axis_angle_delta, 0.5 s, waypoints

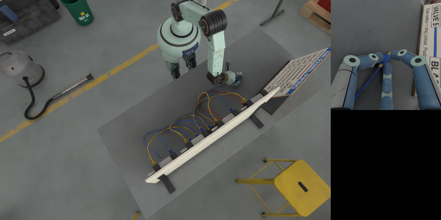R 479 123 866, 20 79 -58, 92 5 39, 16, tips 0 -13 144, 16 9 147, -12 11 146. Base. Camera 835 -601 2083, -35 14 -93, 55 83 -8

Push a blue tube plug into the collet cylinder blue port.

position: 0.2 0.1 -0.8; rotation: -0.95 0.04 -0.31 0.3; gripper: 0.0; thumb: 0.0 0.2 -0.1; index: -1.1 -0.6 -0.6; middle: 0.7 -0.9 -0.5
base: 0.0 0.0 0.0
